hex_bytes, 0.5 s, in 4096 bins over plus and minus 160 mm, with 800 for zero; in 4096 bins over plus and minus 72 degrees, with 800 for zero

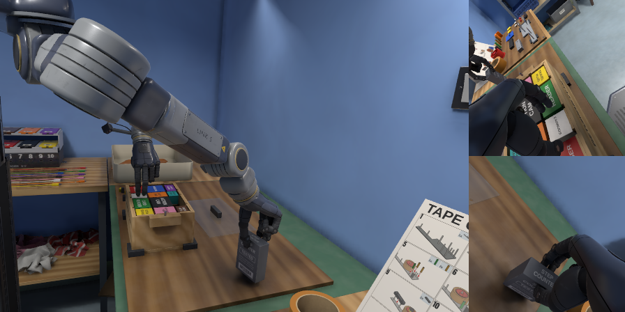R 73 347 674, 0 100 0, 77 0 63, 25, tips 15 25 124, 23 66 125, 7 65 126, -10 40 61, -21 40 55. L -263 323 908, 1 100 -1, -39 1 92, 51, tips 14 -12 125, 23 -79 126, 6 -78 125, -10 -41 65, -22 -40 59. Base. Camera 462, 2 22 98, 100 -8 0

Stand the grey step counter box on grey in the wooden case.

9657CE3457F1805832E4A8008008008008008008008008008018057E37F680B7E48017F471C8008008007EB8027E280080080080080080080080080E80780280F814800800800
